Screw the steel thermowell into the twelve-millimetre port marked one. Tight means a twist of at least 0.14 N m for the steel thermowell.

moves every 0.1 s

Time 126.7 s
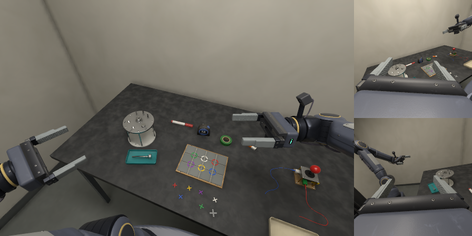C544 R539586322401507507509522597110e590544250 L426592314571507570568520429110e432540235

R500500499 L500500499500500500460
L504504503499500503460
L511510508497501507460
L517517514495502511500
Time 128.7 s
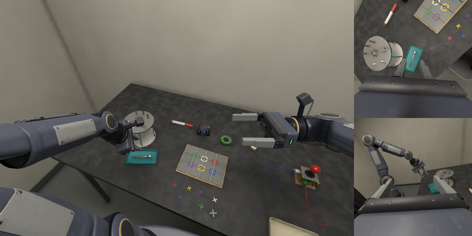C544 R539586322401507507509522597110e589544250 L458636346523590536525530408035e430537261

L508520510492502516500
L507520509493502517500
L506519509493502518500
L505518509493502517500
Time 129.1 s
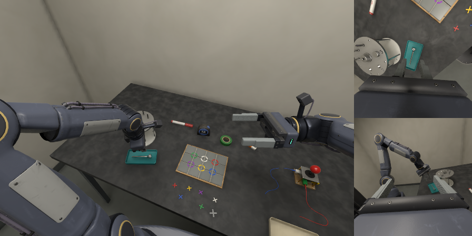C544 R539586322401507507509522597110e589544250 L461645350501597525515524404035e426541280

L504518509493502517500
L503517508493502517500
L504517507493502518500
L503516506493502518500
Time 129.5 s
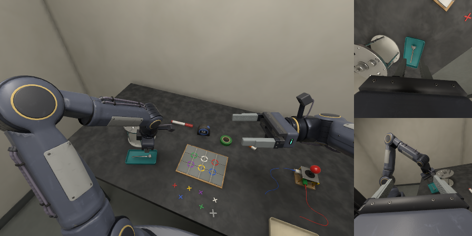C544 R539586322401507507509522597110e589544249 L463652353478596515507516402035e430547299

L502515505493502517500
L501515505493502516500
L500515504493502516500
L499514503493502516500
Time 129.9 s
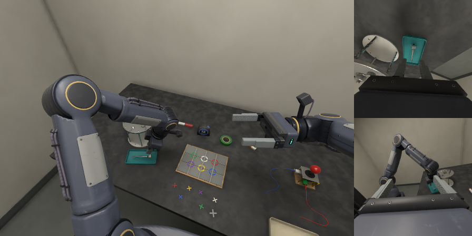C544 R539586322401507507509522597110e589544249 L463659355456589505501507400035e439555315

L499512503494502515500
L499511502495502511500
L500511502497501506500e510515515
L499510502
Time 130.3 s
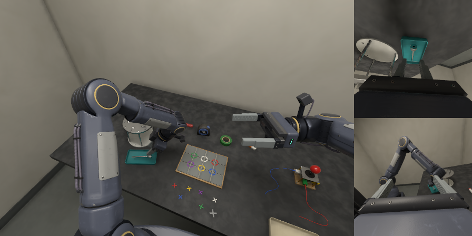C544 R539586322401507507509522597110e589544249 L463664357444583501499500400035e447562323

L499506501500500501500
L500502500
hold
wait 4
L499499498
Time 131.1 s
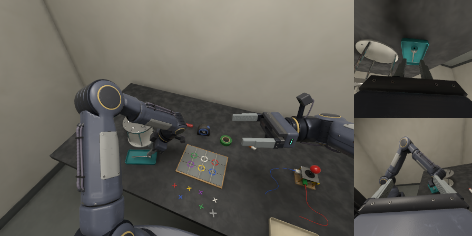C544 R539586322401507507509522597110e589544249 L463665357443582501498500400035e448564325

hold
hold
hold
L499506499
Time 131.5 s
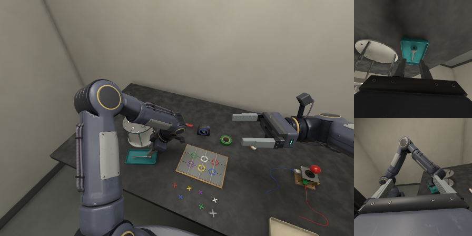C544 R539586322401507507509522597110e589544249 L463665357443582501498500400035e448564324

L499514499
L498519499
L499519499500500500500
L500517499
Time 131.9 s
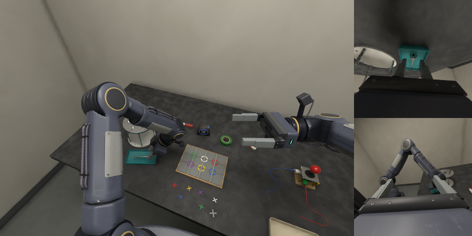C544 R539586322401507507509522597110e589544249 L462673357443582501498500400035e449567327

L500514499
L500511499
L499507499
L499503499
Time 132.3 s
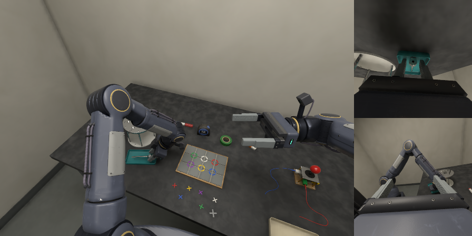C544 R539586322401507507509522597110e589544249 L462677357443582501498500400035e451570330

L500501499
hold
hold
L500499499500500500465
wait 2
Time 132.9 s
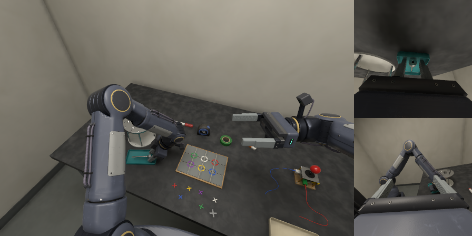C544 R539586322401507507509522597110e589544249 L463678357443582501498500400034e451571330

hold
hold
hold
L499497500
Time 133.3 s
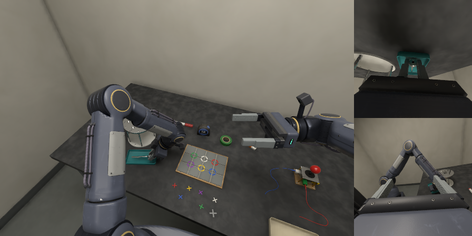C544 R539586322401507507509522597110e589544249 L463678357443582501498500400020e451571330

L499487501501499498500e492493495
L499474502503497496500e485484488
L498465505505495492500
L497461508506493489500
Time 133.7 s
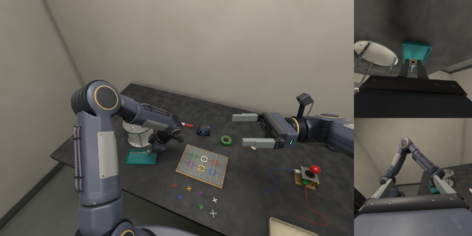C544 R539586322401507507509522597110e589544249 L462667359450587503504505400020e445565325

L496459511508491486500
L496460512508490485500
L494462512508490486500
L493463514509491486500
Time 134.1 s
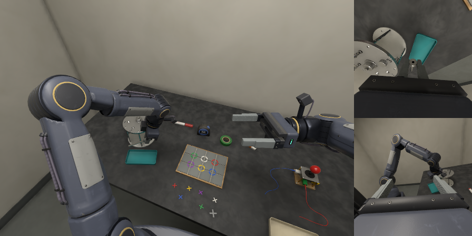C544 R539586322401507507509522597110e589544249 L460650364469595508520514403020e435554312

L492465514509491486500
L492467514508491485500e481490474
L491469515508491485500
L489471516509490485500
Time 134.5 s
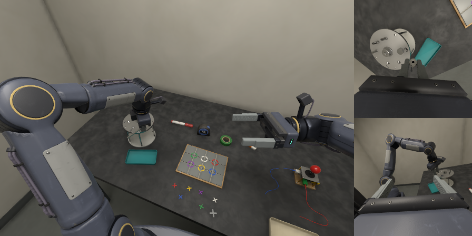C544 R539586322401507507509522597110e589544249 L456636371488598517537520409020e428548300

L489474515509490486500
L489476514508491486500
L488478515509491486500
L487480515509491486500
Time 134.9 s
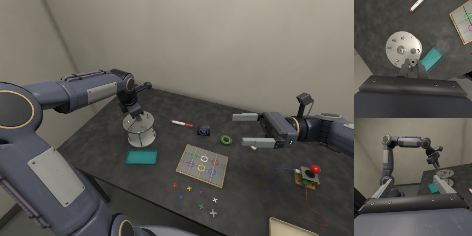C544 R539586322401507507509522597110e589544249 L452627378505596529553522418020e424545291

L486483514509490485500
L486485513508491485500
L486488513508491485500
L486490513509490485500
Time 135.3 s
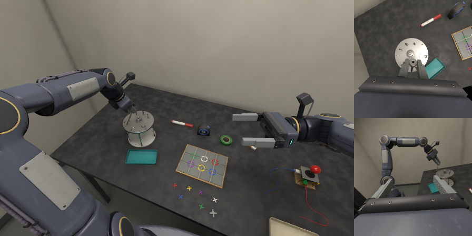C544 R539586322401507507509522597110e589544249 L447622383519590540566518427020e421544286

L485493512509490486500
L485495511509491486500
L486498510509491486500
L486501509508491485500
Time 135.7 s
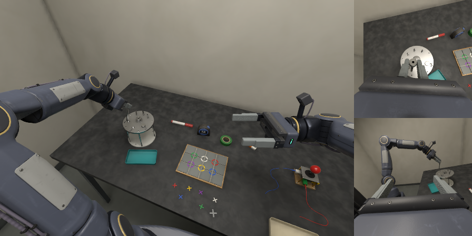C544 R539586322401507507509522597110e589544249 L440620388530578554579511440020e419545283

L487504507508492486500
L488505506507492488500e484509498
L491504504505494491500e485508499
L493503502504495493500
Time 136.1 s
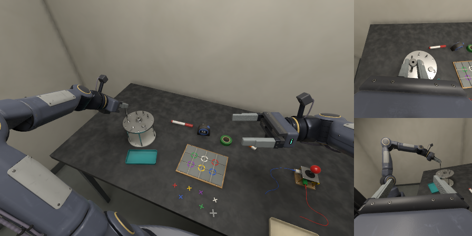C544 R539586322401507507509522597110e590544249 L435622391536567565586502449020e413548283

L496502501503497496500
hold
L500499499
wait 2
L500503499
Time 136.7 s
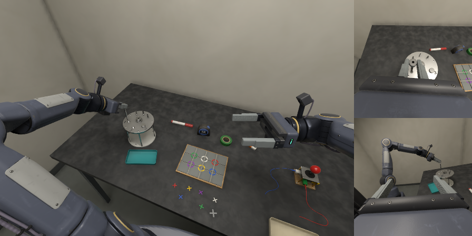C544 R539586322401507507509522597110e590544249 L434623392537564567588500452020e411549283

L501507499499500500500
L501509499
L501509498
L500511498
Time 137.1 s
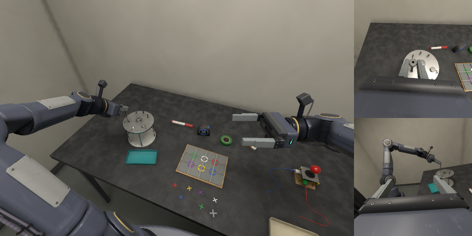C544 R539586322401507507509522597110e590544249 L434627392537565567588500452020e410550284

L500514499
L500518499
L500520499
L500521498
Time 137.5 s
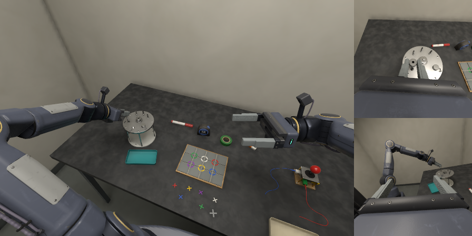C544 R539586322401507507509522597110e590544249 L434636392537565567588500452020e406554287

L500521499
L500520499
L500518499
L500514498
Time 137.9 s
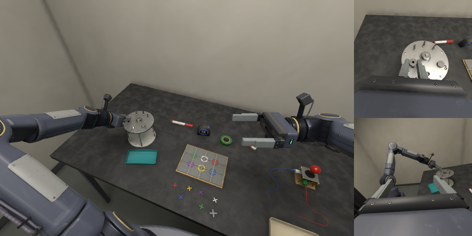C544 R539586322401507507509522597110e590544249 L434644392537565567588500452020e402559290

L500510498
L501507499
L501504499
L500502499
